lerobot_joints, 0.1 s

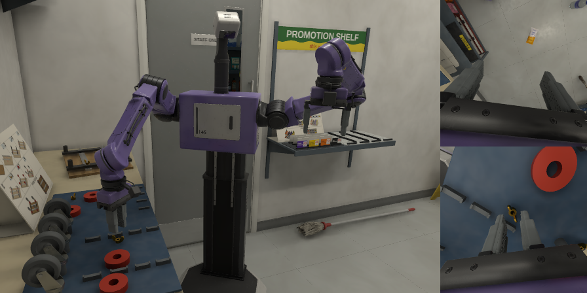R joints 119 -13 -8 65 33 -64 116, 623 -187 68, 0 0 -100, 98 -19 0, 25. L joints 152 68 55 97 58 142 151, 437 392 357, 0 0 -100, 0 100 0, 94. Torso joints 778. Base. Camera 1355 276 550, -94 -20 -27, -21 98 2
{"right_j1.pos": 119.1, "right_j2.pos": -12.7, "right_j3.pos": -7.6, "right_j4.pos": 65.2, "right_j5.pos": 33.3, "right_j6.pos": -64.2, "right_j7.pos": 116.2, "right_grip.pos": 27, "left_j1.pos": 151.5, "left_j2.pos": 68.2, "left_j3.pos": 54.6, "left_j4.pos": 97.4, "left_j5.pos": 57.8, "left_j6.pos": 142.3, "left_j7.pos": 150.9, "left_grip.pos": 100, "t1.pos": 778.1, "forward.pos": 0.0, "left.pos": 0.0, "turn_left.pos": 0.0}

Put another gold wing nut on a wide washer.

{"right_j1.pos": 116.4, "right_j2.pos": -13.0, "right_j3.pos": -7.9, "right_j4.pos": 64.6, "right_j5.pos": 32.9, "right_j6.pos": -61.7, "right_j7.pos": 115.8, "right_grip.pos": 27, "left_j1.pos": 151.5, "left_j2.pos": 68.1, "left_j3.pos": 54.6, "left_j4.pos": 97.4, "left_j5.pos": 57.8, "left_j6.pos": 142.3, "left_j7.pos": 150.9, "left_grip.pos": 100, "t1.pos": 778.1, "forward.pos": 0.0, "left.pos": 0.0, "turn_left.pos": 0.0}
